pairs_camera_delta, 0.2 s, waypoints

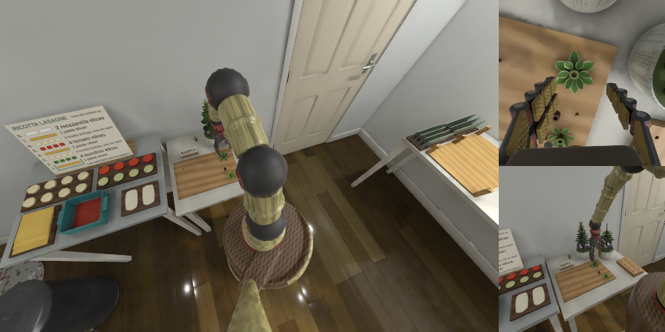R -159 -104 1070, 0 51 86, 81 -51 30, 71. Base. Camera 959, 0 -51 -86

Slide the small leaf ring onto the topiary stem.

position x=-13 y=+8 z=+20 rotation rx=+0.4 ry=-0.4 rz=+0.1 | base forward=+0 left=+0 turn_left=+0.0
